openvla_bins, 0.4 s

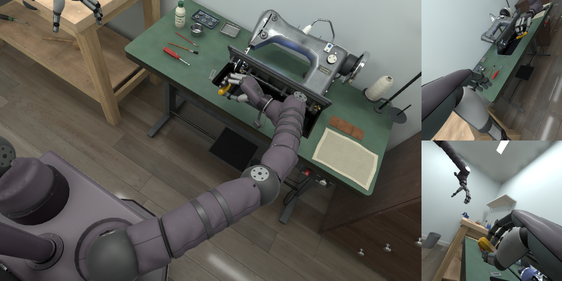R 50 -191 992, -77 -14 63, -27 -82 -50, 16, tips 14 24 140, 22 56 140, 3 55 140, -13 52 136, -27 53 121. L -433 -376 856, -14 48 87, -87 37 -34, 114, tips 15 25 137, 21 -109 140, 4 -110 141, -13 -110 136, -28 -109 119. Camera 1646, 14 -48 -87

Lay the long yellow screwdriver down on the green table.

128 128 127 133 124 135 3 128 128 128 128 128 128 129 129 129 128 127 127 128 128 128 128 128 128 128 128 128 255 128 128 128 128 128 128 128 128 128 128 128 128 128 128 128
